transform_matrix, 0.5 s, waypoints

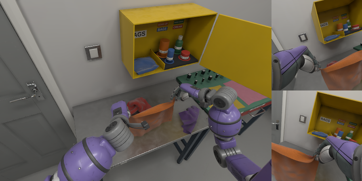R 552 -192 300, 29 34 -89, 95 0 31, 0, tips 13 48 123, 21 56 126, 4 56 125, -12 49 119. L 553 53 302, 29 -34 -89, -95 1 -31, 0, tips 12 -44 124, 21 -48 125, 5 -49 124, -13 -47 122. Base. Camera 193 175 824, 65 -29 -70, -38 -92 2
right matrix: -0.106 0.950 0.293 0.552 0.940 -0.001 0.342 -0.192 0.325 0.312 -0.893 0.300; gripper: 0.000; thumb: 0.013 0.048 0.123; index: 0.021 0.056 0.126; middle: 0.004 0.056 0.125; ring: -0.012 0.049 0.119
left matrix: -0.112 -0.950 0.292 0.553 -0.939 0.005 -0.343 0.053 0.324 -0.313 -0.893 0.302; gripper: 0.000; thumb: 0.012 -0.044 0.124; index: 0.021 -0.048 0.125; middle: 0.005 -0.049 0.124; ring: -0.013 -0.047 0.122
base: 0.000 0.000 0.000

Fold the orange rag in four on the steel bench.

right matrix: -0.107 0.947 0.302 0.552 0.942 -0.001 0.336 -0.191 0.319 0.320 -0.892 0.300; thumb: 0.020 0.081 0.101; index: 0.019 0.032 0.113; middle: 0.005 0.045 0.119
left matrix: -0.112 -0.946 0.303 0.554 -0.940 0.003 -0.340 0.054 0.321 -0.323 -0.890 0.302; thumb: 0.021 -0.083 0.101; index: 0.018 -0.024 0.112; middle: 0.005 -0.039 0.119
base: 0.010 0.075 -0.002
